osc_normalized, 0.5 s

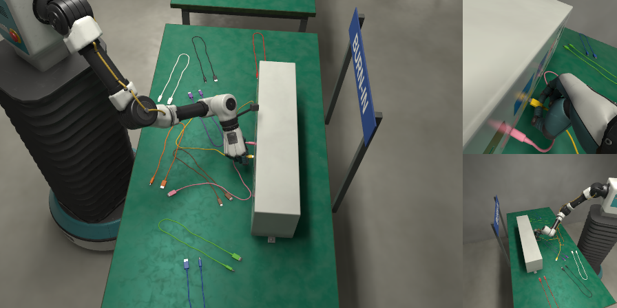R 233 -678 35, 22 -30 -93, -78 -62 1, 1, tips 18 34 106, 19 54 108, 7 46 62, -10 44 56, -22 42 51. Base. Camera -531 -1156 1344, 47 34 -82, 62 -79 3

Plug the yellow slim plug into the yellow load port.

[0.006, 0.003, 0.015, 0.022, 0.017, 0.000, 1.00, -0.016, -0.090, 0.062, -0.025, 0.070, 0.075, 0.000, 0.000, -0.008, -0.003, 0.003, -0.009, -0.003, 0.000, -0.007, 0.000, 0.000, 0.000]
